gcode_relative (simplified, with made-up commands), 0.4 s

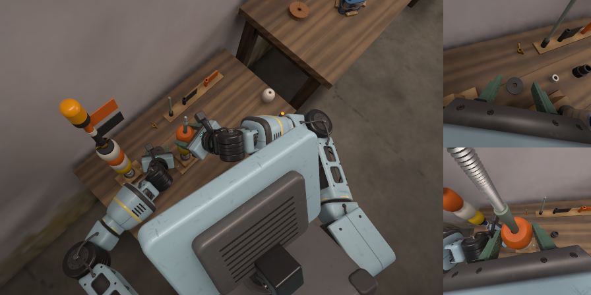R 567 -17 905, 62 34 -71, 48 -88 1, 61. L 636 72 664, 67 -20 -72, -30 -96 -1, 62. Base. Camera 297 114 1698, 22 -26 -94, -47 -87 13

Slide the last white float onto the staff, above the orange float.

T1 G91 G1 X-0.1 Y-0.2 Z-1.5 A0.0 B-0.1 C-0.2 S72.1
